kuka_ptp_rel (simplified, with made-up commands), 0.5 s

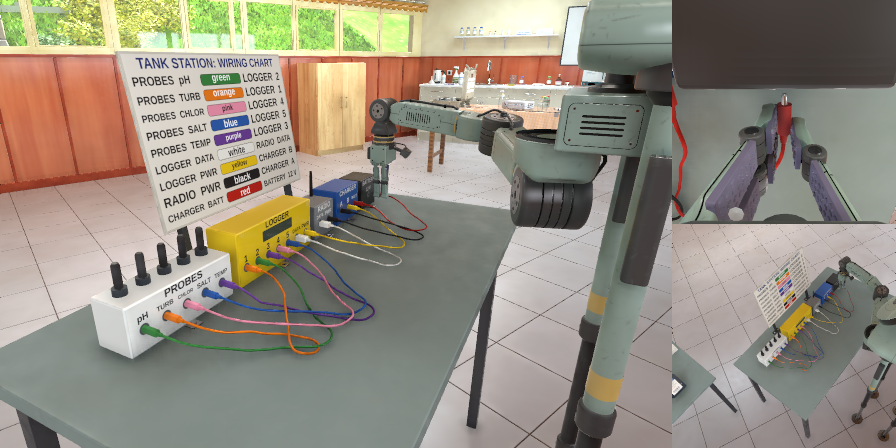R joints 73 98 -89 62 97 -95 -11, 707 -432 57, -1 0 -100, -1 -100 0, 11. Torso joints 618. Base. Camera 199 833 436, 44 -83 -34, -88 -47 0

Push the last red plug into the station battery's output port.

PTP_REL {A1 -1.15, A2 -0.51, A3 0.04, A4 -1.62, A5 -0.40, A6 0.45, A7 -1.20}
GRIP(0.0)
